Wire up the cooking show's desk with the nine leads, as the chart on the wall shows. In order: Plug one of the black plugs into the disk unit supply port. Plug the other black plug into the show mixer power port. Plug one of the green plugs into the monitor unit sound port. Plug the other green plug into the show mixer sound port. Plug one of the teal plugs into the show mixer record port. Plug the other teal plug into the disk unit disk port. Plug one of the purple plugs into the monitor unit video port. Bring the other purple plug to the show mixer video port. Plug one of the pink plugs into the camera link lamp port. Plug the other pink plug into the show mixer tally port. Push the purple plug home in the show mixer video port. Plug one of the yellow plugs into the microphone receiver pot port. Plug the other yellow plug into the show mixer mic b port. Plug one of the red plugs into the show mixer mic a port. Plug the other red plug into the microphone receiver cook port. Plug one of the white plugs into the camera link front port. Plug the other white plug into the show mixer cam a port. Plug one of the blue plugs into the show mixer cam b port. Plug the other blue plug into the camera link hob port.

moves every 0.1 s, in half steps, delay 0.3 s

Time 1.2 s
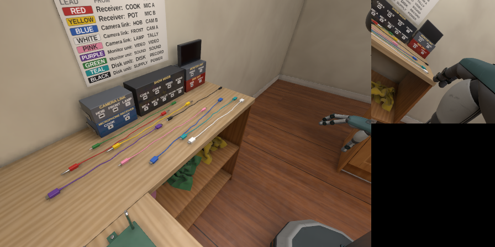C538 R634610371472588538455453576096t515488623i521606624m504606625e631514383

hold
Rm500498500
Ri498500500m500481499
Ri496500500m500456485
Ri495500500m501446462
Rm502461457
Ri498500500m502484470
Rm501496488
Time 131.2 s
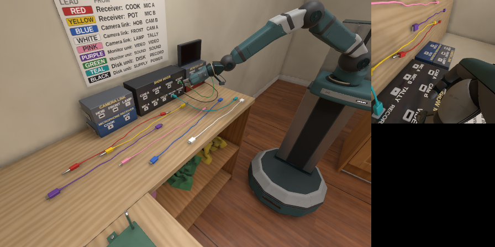C538 R493599461434551556434497425014t516526624i515568626m506543574e619522455

B486500500
R501498502 B472500500
R503496503500500500500 B459500500
B448500500
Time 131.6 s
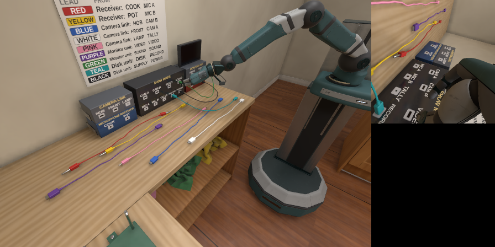C538 R494599461434551556434498425014t516526624i515568626m506543574e620522455

B442500500
B440500500
R500500500 B442500501
B448500501
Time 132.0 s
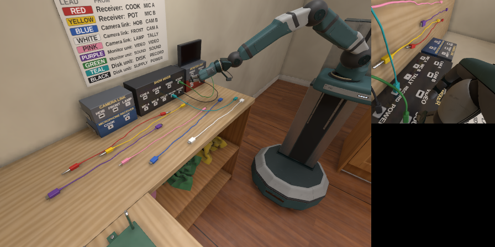C538 R507599475434551556434498425014t516526624i515568626m506543574e631522467

B457500500
B470500500
B485500500
hold
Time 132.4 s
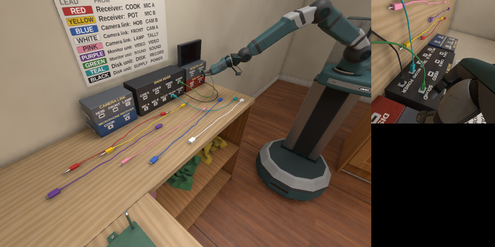C538 R523599493434551556434498425014t516526624i515568626m506543574e647522485

hold
hold
hold
R517498495481508497500t500498500i500501500
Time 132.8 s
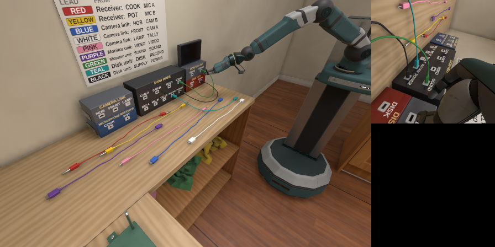C538 R526599497434551556434498425014t516526624i515568626m506543574e653522492

R533498491463516493500
R552496490445526492500
R561498491434532491500
R565498490432536490500
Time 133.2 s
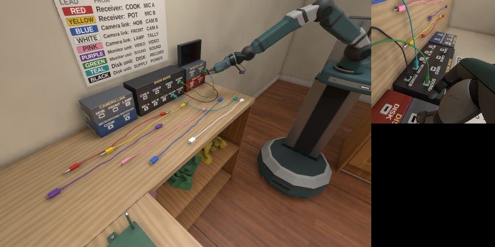C538 R529599496437557553431492428015t515525625i516568626m506543574e653521491

R565500491431538488500
R565500491431538488500
R565500491433540488500
R565502491433542488500
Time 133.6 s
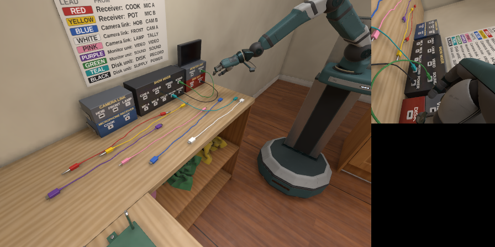C538 R542600493452581533416468456016t515524625i516569626m506543574e660512492

R568504493434544490500
R568504493434544490500
R567506491435544489500
R569514490435546489500
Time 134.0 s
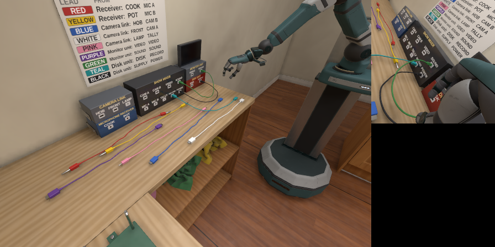C538 R557601490465594500407465501016t515524625i516569626m506543574e668504492

R567528491438544490500
R555566491451536491500
R538598494465526494500
R522596496479518495500
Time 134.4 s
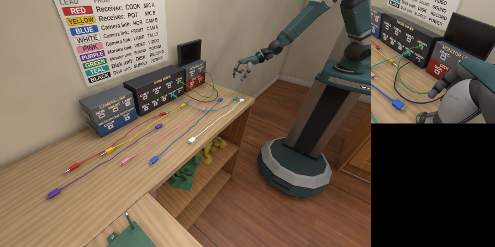C538 R572603487465588467413483546016t515524625i516569626m506543574e675498493

R514572499488510496500
R508538499
hold
R500500500500500500500
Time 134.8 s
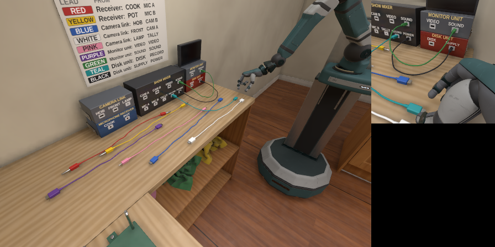C538 R579620485462580454422499563016t515524625i516569626m506543574e668503493

hold
R498500501
R490502497497502503500
R480506493492504507500
R470510488489506511500
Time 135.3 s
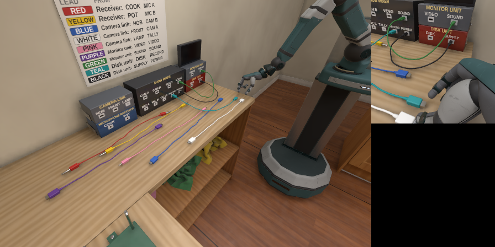C538 R580623485461579453423500564016t515524625i516569626m506543574e665506493

R464514486485508512500
R468522489487506511500
R476530492491504510500
R485530495
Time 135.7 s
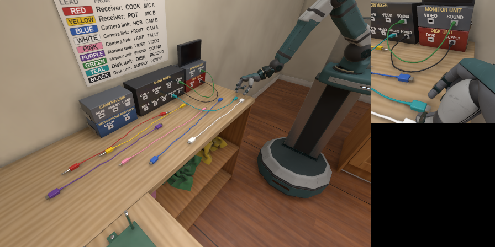C538 R576624483457575450425500566016t515524625i516569626m506543574e662509492

R495524498496502501500
R500514500
R503504501500500500500t500506500i500494500
hold
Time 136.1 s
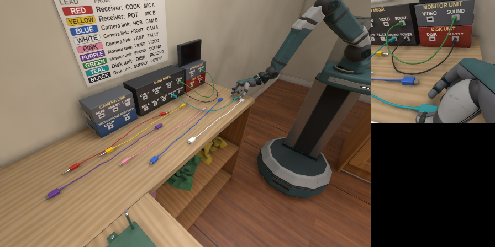C538 R570630481450569447427500568016t515524625i516569626m506543574e656516491

Rt500505500i500494500
R500500500t499505500i500494500
Ri500494500
Rt500505500i501493500
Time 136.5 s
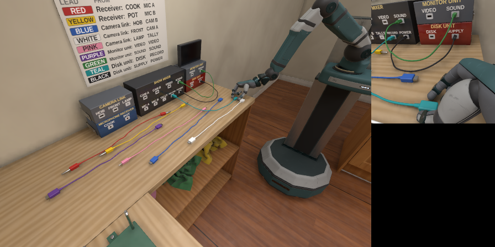C538 R570631481450568447427500569010t516529625i516565626m506543574e655518491

Rt501503499i501496499m500500499
Rm500500498
R500500500502500499500i500497498m500500497
R497498499508494493500t500503499
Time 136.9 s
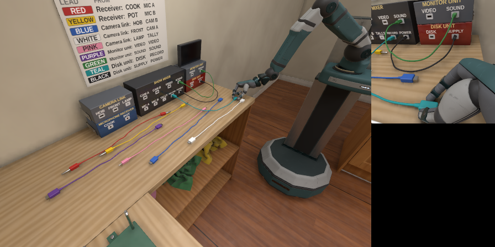C538 R570631481450568447427500569005t515531625i515560627m506543574e655518491

R496496500518488486500
R495496498526480479500
R494496496532474477500
R494494496534470478500
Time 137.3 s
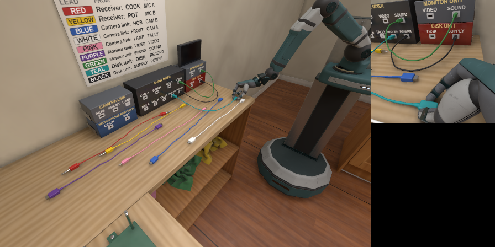C538 R570631481452571448426500568005t516531625i516560626m506543572e656517491

R494496496534466478500
R494496496534464482500
R494496496533462485500
R496498495532462488500
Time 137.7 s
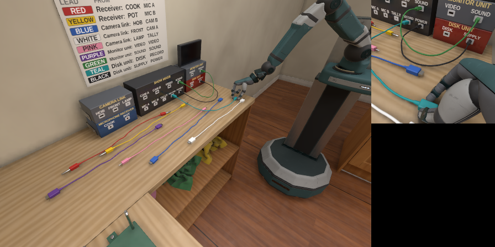C538 R570631481473587459415499553005t516531625i516560626m506543571e658514491

R496498495531460492500
R498498494530460495500
R498498494531460496500
R499500492530458499500
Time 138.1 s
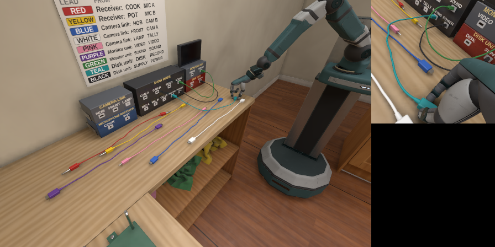C538 R569631481493597477404500527005t516531625i516560626m506543571e658513490

R499500492530458501500
R502500493529458504500
R502500495530458505500
R502502495530460510500
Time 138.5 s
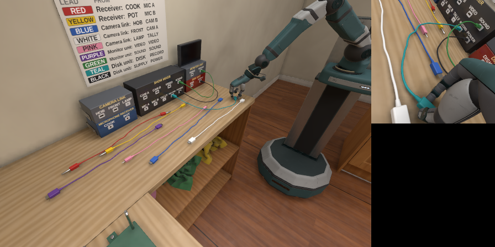C538 R569631480499600499400499497005t516531625i516560626m506543571e658514489

R502502495529460512500
R504502494529460514500
R506502493530462516500
R507502495530464521500
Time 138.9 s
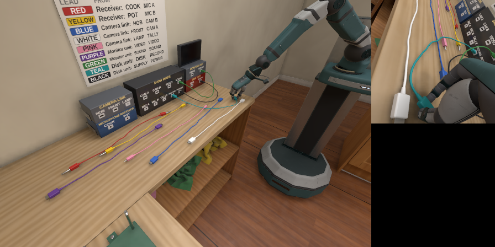C538 R569631480492598520406499466005t516531625i516560626m506543571e658514487

R507504497530466522500
R507504497531468524500
R507506497531470529500
R507508497530474531500
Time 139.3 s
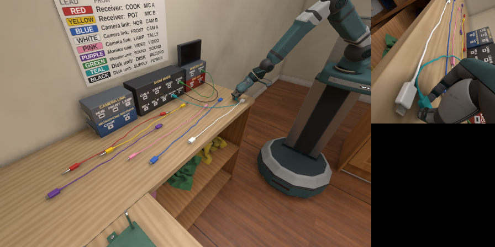C538 R569631480472589536420499441005t516531625i515560626m506543571e659513486

R506506500528476534500
R506506500524482529500t498503499m500500499
R504504500517488521500
R502504499509494512500
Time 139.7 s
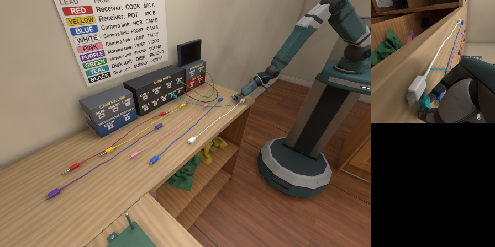C538 R570631479446571545435499424005t516531625i515560626m506543571e658515484

R500502500
hold
hold
hold
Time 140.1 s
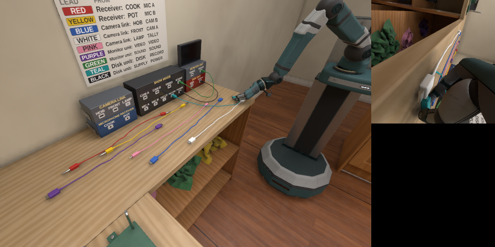C538 R570632479431554548443500418006t514531624i515560626m506544571e655518483

hold
hold
hold
hold
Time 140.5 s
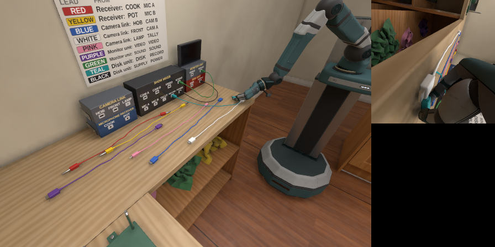C538 R570632479431554548443500418006t514531624i515560626m507543571e655518483

Rt501505499i501495499
R501496497t501509498i501491498m500500498
R499474498t502513497i502488496m500500497
R498448501i502488496m500500497
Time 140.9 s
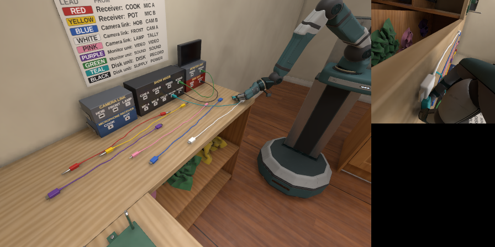C538 R570632479431554548443500418006t514531624i515560626m507543571e655518483

R494420502t501513496i502487495m500500497
R489404504500502500500i502487496m500500497
R478400509499504498500m500500497
R463406515499504498500
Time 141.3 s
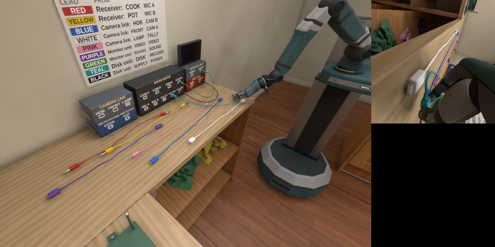C538 R570626479431554548443500418004t515532624i516559626m507544568e658514484

R439430524499506496500m500501498
R417458530497508497500
R404482535497510497500
R401492537499508496500
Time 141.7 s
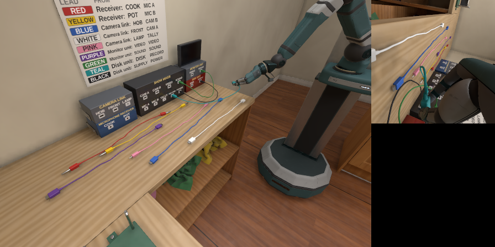C538 R565606481432555549442500419004t515532624i516559626m507544564e669503486

R401498537499508496500
R402500536497508497500
R402508536497508497500
R406522535497508497500
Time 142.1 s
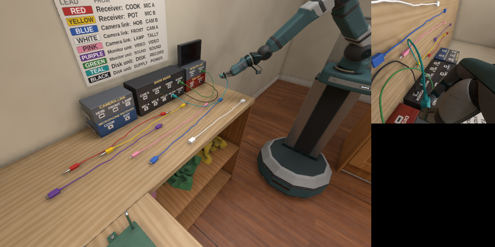C538 R546600489437558552436501423004t514532624i516559626m507545563e662509489

R425550527
R445578519500504500500t503513497
R463594515
R471596514498502501500
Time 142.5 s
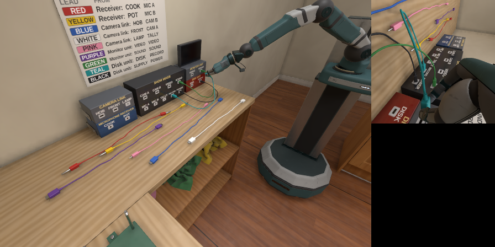C538 R525602497443561554432501427004t514532624i516559626m507545563e651524492

R471568518498502501500
R469534521501502502500
R480512514501502502500
hold
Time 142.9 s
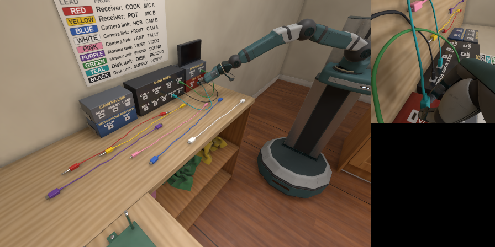C538 R516620501445562555430502429005t515532625i516559626m507545563e643545493

hold
hold
R497504499507496506500
R495508498513494510500
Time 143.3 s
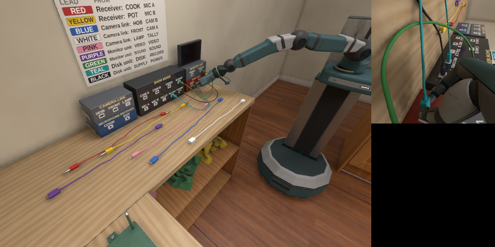C538 R512624504445562556429501430005t515532625i516559626m507545563e640554494

R493510498514492514500
R493508498514492514500
R496508500
R496504501
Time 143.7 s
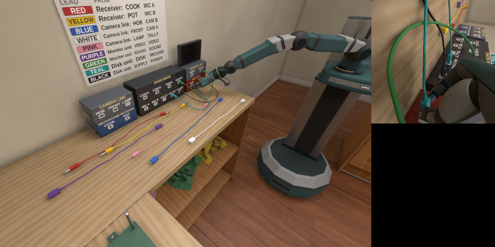C538 R511625504442558557431502428005t515532625i516559626m507545563e640555494

R497500503
R495498504
R495498504501500502500
R498500505
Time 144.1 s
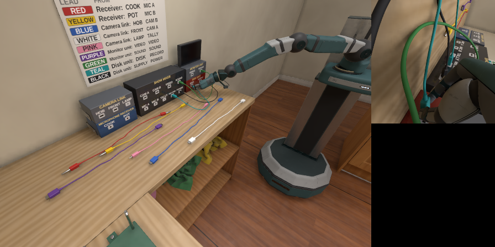C538 R510626504437550559433502426005t515532625i516559626m507545563e640557494

R500498506502500506500
R500498506504500509500
R500498506503500512500
R502496506503500514500
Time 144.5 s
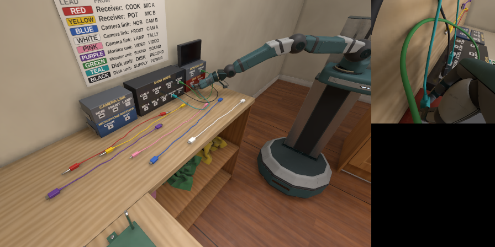C538 R509626505436550559433502426005t515532625i516559626m507545563e640559494

R503494507503500514500
R502496506504500511500
R501498504503500507500
hold
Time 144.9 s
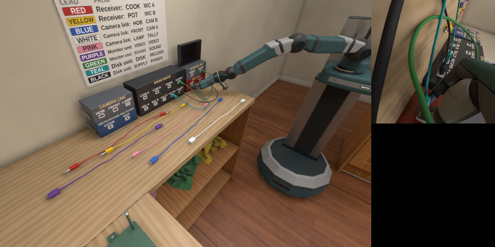C538 R509625506432543560433498426004t516532625i516559626m507545563e640558495

hold
hold
hold
Rt499513495i502488496
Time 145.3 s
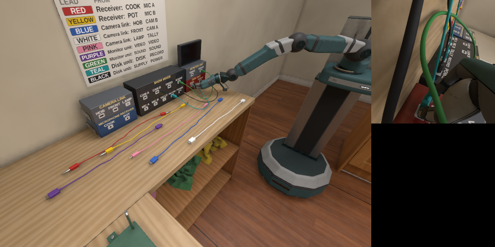C538 R509625506430538560434496425004t517532625i516559626m507545563e640557495

hold
hold
R506498498
R510498494500500500500
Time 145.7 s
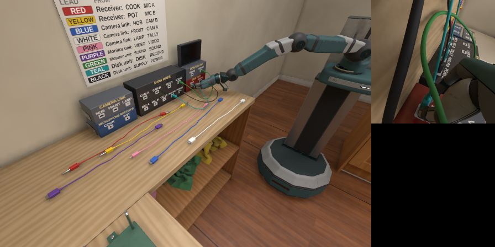C538 R509625506430538560434496425004t516533625i516559626m507545563e640557495

R513498489500498500500
R511502489
R507500495
R504500499
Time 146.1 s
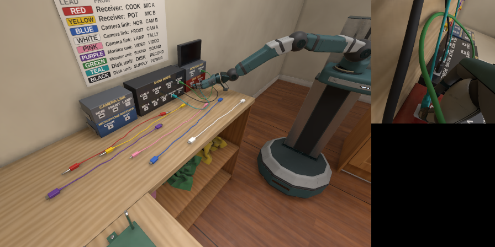C538 R510624506430538560434496425004t515532624i516559626m507545563e640555495

hold
hold
R490502502495502498500
R482506503490504495500
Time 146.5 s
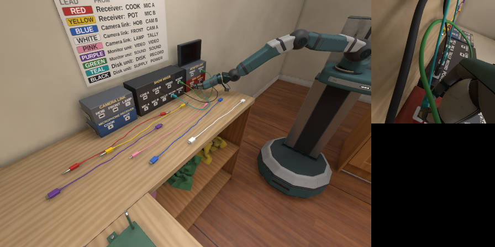C538 R512625504429538560434496425004t515532624i516559626m507545563e641553494

R486506503t502513496
hold
R499498503498500501500
R497498503
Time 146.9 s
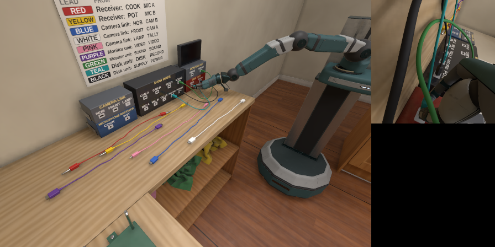C538 R510625505431542559433494426004t515532624i516559626m507545563e640556494

R495500504500500500500
R495500504500500500500
R498496507497502499500
R499494509495502498500
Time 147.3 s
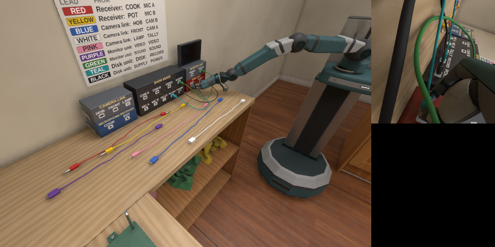C538 R509626505431543559433493426004t515532624i516559626m507545563e640558494

R498496507496502500500
R500498504
hold
hold
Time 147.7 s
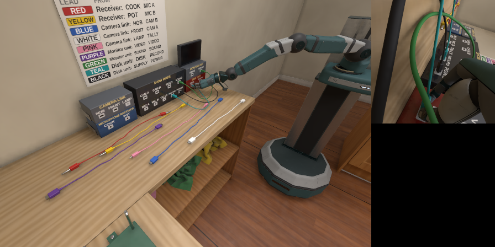C538 R509625506432544559432493427004t515532624i516559626m507545563e640558495

R497500508t502521493i503480492
R494498513500502500500t504531487i506471486
R493498516t504532486i506469485
R493498516i506469484
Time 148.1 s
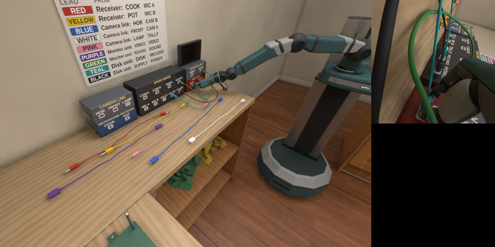C538 R509625506432545559432492428004t515532624i516559626m507545563e640558495

R492500518500502500500
R492502523
R489504521500502500500
R488506520
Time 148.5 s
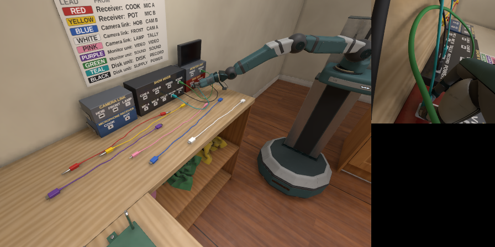C538 R508624507433545559431492428002t516534624i516559626m507545563e640558495

R491504514
R490504513
R489504511
R491502510
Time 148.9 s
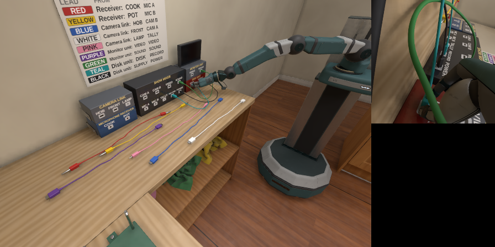C538 R507625509433545560431492428002t517535624i517560626m507545563e640561496

R495502504
R503502501501500502500
R503502501
R501502504500500500500
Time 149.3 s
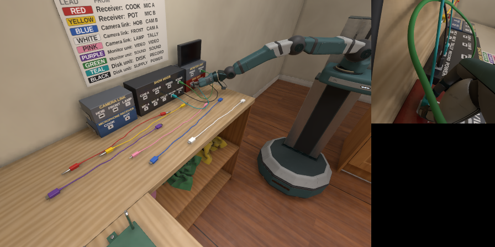C538 R507625508433545560431492428002t517534624i517559626m507545563e640561496

hold
R501502502
Rt502523491i504475489
Rt501508497i501491497
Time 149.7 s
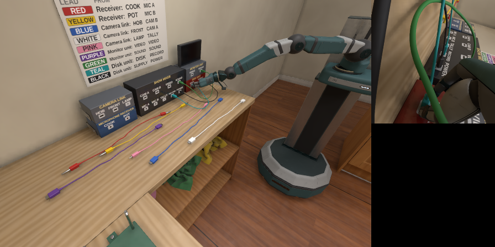C538 R508625508433545559431492428003t516534624i516559626m507545563e640559496

R501500502t500499500i500501500
R501500504t501497500i501503500
Rt500496500i500505500
Rt500493500i500507499m500500502
Rt499495500i499506499m500499507
Ri499503500m500499509
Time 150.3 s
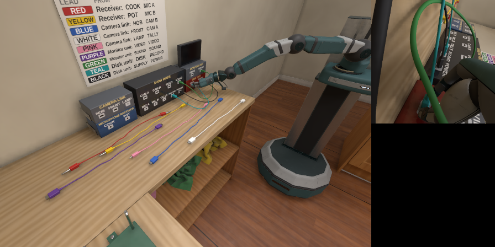C538 R508625508433545559431492428006t516532624i516562626m507545563e640559496

R501498497
R518488485500498500500i500499500m500500502
R536474471500496500500m499500502
R549452459500494500500
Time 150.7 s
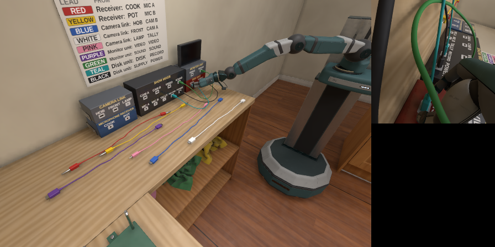C538 R508625508433545559431492428015t515526624i515569625m507544570e640559496

R553436455500494500500m500500502
R547420460500494500500
R537414468499496498500
R526424479499498498500
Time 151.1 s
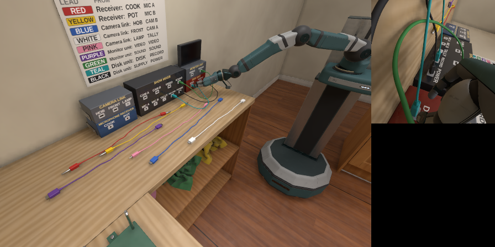C538 R514619503431544558433492426015t515525624i515568625m506543573e642546494

R516444487499498498500
R508472493
R502490499
hold
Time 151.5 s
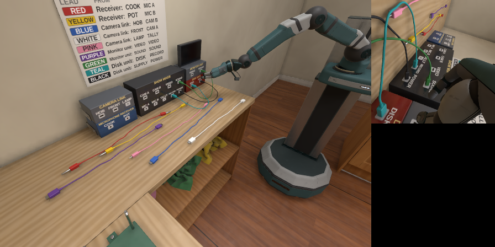C538 R523603495429544555435492424015t515525624i516568625m507543574e649528491

hold
hold
hold
B502500500
